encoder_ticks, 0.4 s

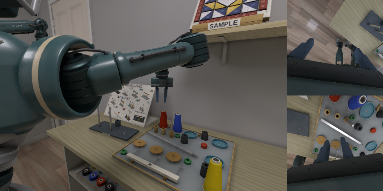R joints 115 59 -116 86 -77 86 16, 498 -378 1032, 1 1 -100, 14 -99 -1, 30. L joints 136 41 -118 72 -60 104 -154, 494 308 1231, 0 0 -100, 0 -100 0, 110. Torso joints 412. Base. Camera -224 -430 1217, 96 20 -22, 20 -98 -1
3358,2716,724,3027,1175,3023,2227,30,3594,2516,700,2868,1368,3233,299,110,412,0,0,2048

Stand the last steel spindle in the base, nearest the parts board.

3307,2716,735,2927,1163,3007,1932,30,3593,2516,700,2868,1368,3233,298,110,412,0,0,2048
